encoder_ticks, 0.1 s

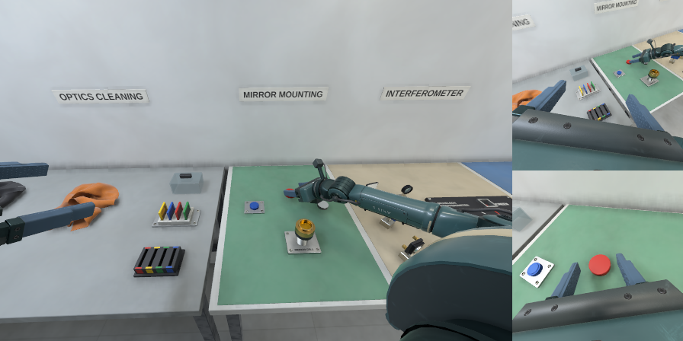R joints 19 66 -36 93 -130 22 19, 562 -405 41, 81 15 -56, 18 -98 -1, 66. L joints 41 38 -9 134 -109 86 -5, 435 135 336, 59 -65 -48, -80 -55 -24, 110. Torso joints 437. Base. Camera 109 -37 529, 74 -34 -58, -42 -91 0
2266,2796,1634,3107,573,2301,2262,66,2517,2484,1945,3571,806,3024,1990,110,437,0,0,2048

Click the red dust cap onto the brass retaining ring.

2284,2773,1621,3081,580,2301,2241,66,2517,2484,1945,3570,805,3024,1989,110,437,0,0,2048
